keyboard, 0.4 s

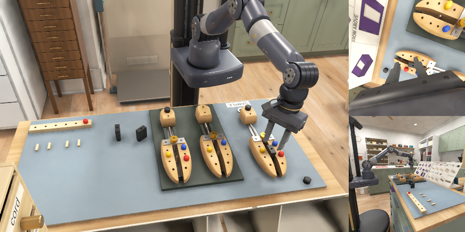R 309 640 644, -12 99 -12, -71 0 70, 38. Base. Camera 766, 1 64 77, 100 -1 0

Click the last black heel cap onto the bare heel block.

> d87 f39 s43 k5 q41 j2
